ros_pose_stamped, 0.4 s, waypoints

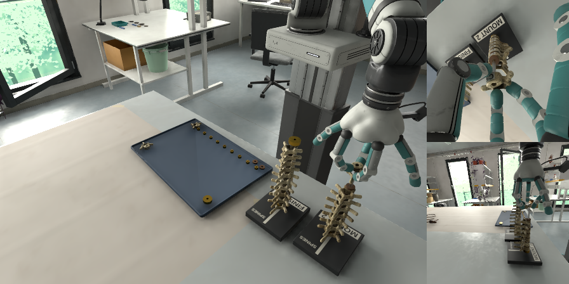R 499 529 246, 2 1 -100, 98 21 3, 24, tips 0 -26 147, 99 -32 140, 12 16 145, -9 10 137, -99 -32 139. Base. Camera 973 722 626, -45 -68 -59, -83 56 -2
pose: {position: {x: 0.4991, y: 0.5291, z: 0.2459}, orientation: {x: 0.627, y: 0.779, z: 0.011, w: 0.006}}
gripper: {position: 0.0235}
thumb: {thumb_x: 0.0000, thumb_y: -0.0263, thumb_z: 0.1472}
index: {index_x: 0.0988, index_y: -0.0323, index_z: 0.1396}
middle: {middle_x: 0.0117, middle_y: 0.0159, middle_z: 0.1452}
ring: {ring_x: -0.0090, ring_y: 0.0098, ring_z: 0.1370}
little: {little_x: -0.0993, little_y: -0.0324, little_z: 0.1395}
base: {forward: 0.0000, left: 0.0000, turn_left: 0.000}

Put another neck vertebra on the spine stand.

pose: {position: {x: 0.4957, y: 0.5273, z: 0.2063}, orientation: {x: 0.626, y: 0.780, z: 0.001, w: 0.001}}
gripper: {position: 0.0175}
thumb: {thumb_x: 0.0000, thumb_y: -0.0153, thumb_z: 0.1426}
index: {index_x: 0.1021, index_y: -0.0334, index_z: 0.1374}
middle: {middle_x: 0.0090, middle_y: 0.0124, middle_z: 0.1433}
ring: {ring_x: -0.0100, ring_y: 0.0143, ring_z: 0.1442}
little: {little_x: -0.1022, little_y: -0.0333, little_z: 0.1375}
base: {forward: 0.0004, left: 0.0000, turn_left: 0.000}
